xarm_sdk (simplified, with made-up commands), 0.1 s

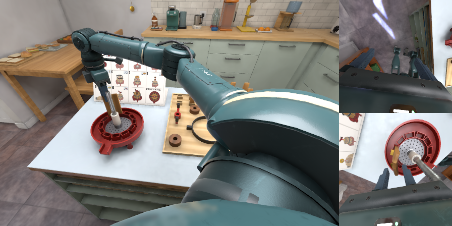R 598 -268 179, 0 1 -100, -98 21 0, 36. L 413 225 341, 0 0 -100, 0 -100 0, 110. Base. Head -50 41. Camera 84 -64 512, 49 -58 -66, -76 -65 0
right.set_servo_cartesian([598.1, -268.0, 178.8, 179.9, 0.5, -101.9])
right.set_gripper_position(280)
left.set_servo_cartesian([412.6, 225.1, 341.4, -180.0, 0.0, 0.0])
left.set_gripper_position(850)
base.move(0.0, 0.0, 0.0)
head.move(-49.8, 41.1)

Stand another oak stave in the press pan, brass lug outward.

right.set_servo_cartesian([592.9, -278.9, 202.8, 179.9, 0.5, -102.9])
left.set_servo_cartesian([412.8, 225.4, 341.5, -180.0, 0.0, 0.0])
base.move(-0.2, -0.1, 0.0)
head.move(-49.7, 41.1)
